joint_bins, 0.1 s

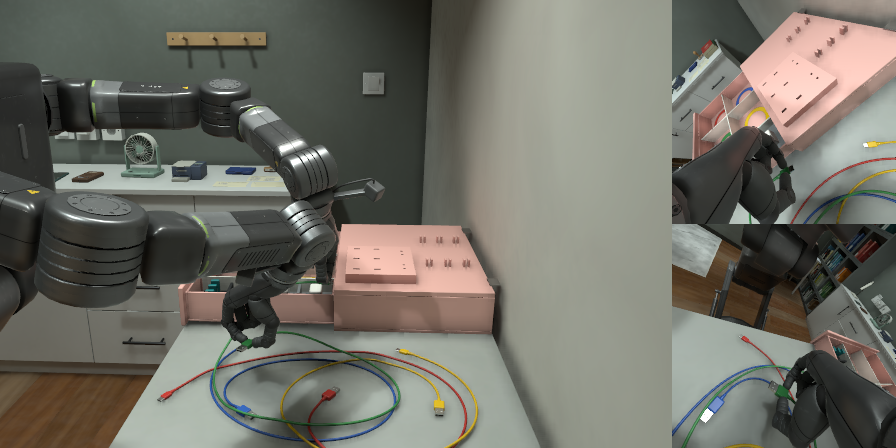R joints 77 15 -93 68 -67 82 80, 429 -18 864, 5 -2 -100, -85 52 -6, 4, tips 17 34 106, 18 60 108, 6 45 62, -10 42 56, -22 42 51. L joints 90 16 -104 73 -101 95 -37, 535 114 911, -2 -24 -97, -8 -97 24, 1, tips 17 -34 106, 19 -55 109, 6 -45 63, -10 -43 56, -22 -41 51. Torso joints 327. Base. Camera 589 -814 1324, -4 95 -31, 100 4 0

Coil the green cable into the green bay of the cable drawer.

134 130 126 136 124 136 117 0 128 128 128 128 128 128 128 128 128 128 128 128 128 128 128 128 130 131 130 132 131 141 0 128 128 128 128 128 128 128 128 128 128 128 128 128 128 128 128 128 128 128
